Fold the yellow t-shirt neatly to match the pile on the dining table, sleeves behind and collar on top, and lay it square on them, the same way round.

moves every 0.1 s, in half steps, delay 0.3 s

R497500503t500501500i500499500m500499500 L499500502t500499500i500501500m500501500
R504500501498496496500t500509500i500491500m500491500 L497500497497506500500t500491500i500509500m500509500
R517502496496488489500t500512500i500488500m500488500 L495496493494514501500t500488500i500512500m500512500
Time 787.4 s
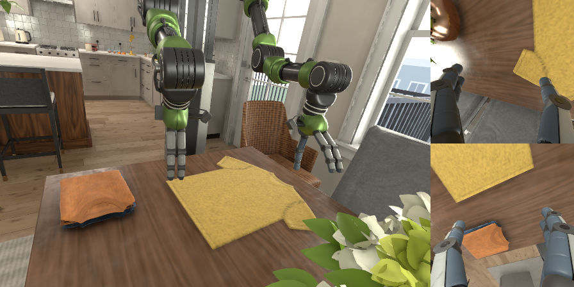C523 R480564373500600500527500404126t500425646i512574647m488574647e455479432 L575563383513588454477548585126t500575645i512426647m488426647e549503478

R529502490491478482500t500511499i500489499m500489499 L490494487492524501500t500489500i500511500m500511500
R538502485491470477500t500510499i500490499m500490499 L487490484490532500500t500489500i500511500m500511500
R544502484488464474500t500511500i500489500m500489500 L484490482489538501500t500489500i500511500m500511500
R547498484487462471500t500512500i500488500m500488500 L484488482487540500500t500489500i500511500m500511500
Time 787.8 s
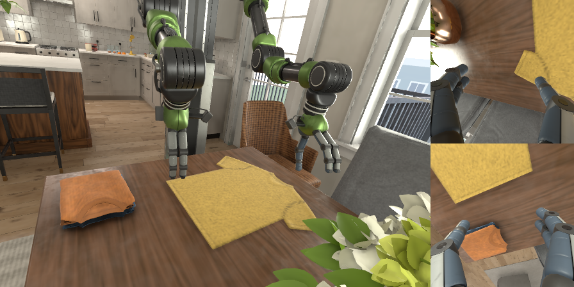C523 R481564373502600499529499404115t500433646i512565647m488565647e455479432 L575563382511587452479549585116t500567646i512434647m488434647e549503478

R546498488486460473500t500512500i500488500m500488500 L484488482487540500500t500489500i500511500m500511500
R546496488486460473500t500512500i500488500m500488500 L484486484487540497500t500489500i500511500m500511500
R545494493486458476500t500512500i500488500m500488500 L483486486487542497500t500489500i500511500m500511500
R545492493486458476500t500512500i500488500m500488500 L483488489488542495500t500494500i500505500m500505500
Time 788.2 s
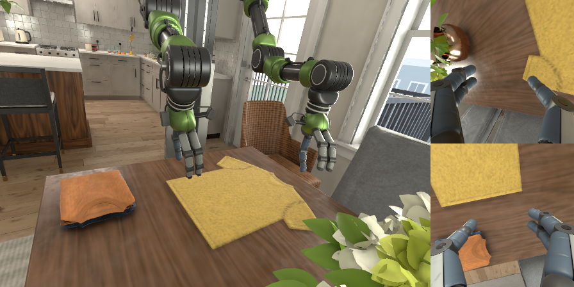C523 R490564370519598495548486413084t500449645i512550647m488550647e456480433 L572561378499584445498555584086t500552646i512449647m488449647e549503478

R544492494487458479500t500501500i500499500m500499500 L485488490490542497500t500491499i500507499m500507499
R541492495487458479500t500510498i500492499m500492499 L485488493491540495500t500497500i500504500m500504500
R538490498485458480500t500504500i500496500m500496500 L487486494489540494500t500491498i500507499m500507499
R537490499485456480500t500505500i500495500m500495500 L485488496489542494500t500480495i500516497m500516497
